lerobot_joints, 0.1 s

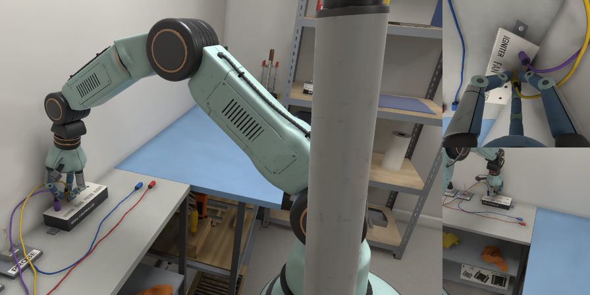R joints -8 38 77 2 46 -5, 608 100 67, 15 7 -99, 97 19 16, 8, tips 0 -16 146, 9 5 147, -8 5 147. Torso joints 258. Base. Camera -88 482 556, 46 -78 -42, -84 -54 7
{"j1.pos": -8.1, "j2.pos": 38.4, "j3.pos": 77.4, "j4.pos": 2.0, "j5.pos": 46.4, "j6.pos": -4.6, "grip.pos": 6, "thumb_x.pos": 0.0, "thumb_y.pos": -15.9, "thumb_z.pos": 146.2, "index_x.pos": 8.9, "index_y.pos": 4.8, "index_z.pos": 146.7, "middle_x.pos": -8.4, "middle_y.pos": 5.2, "middle_z.pos": 147.1, "t1.pos": 258.1, "forward.pos": 0.0, "left.pos": 0.0, "turn_left.pos": 0.0}

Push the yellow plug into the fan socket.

{"j1.pos": -8.1, "j2.pos": 39.1, "j3.pos": 77.3, "j4.pos": 2.0, "j5.pos": 45.9, "j6.pos": -4.6, "grip.pos": 12, "thumb_x.pos": 0.0, "thumb_y.pos": 5.8, "thumb_z.pos": 134.3, "index_x.pos": -17.9, "index_y.pos": -10.3, "index_z.pos": 125.8, "middle_x.pos": 19.3, "middle_y.pos": -11.0, "middle_z.pos": 125.2, "t1.pos": 257.9, "forward.pos": 0.0, "left.pos": 0.0, "turn_left.pos": 0.0}
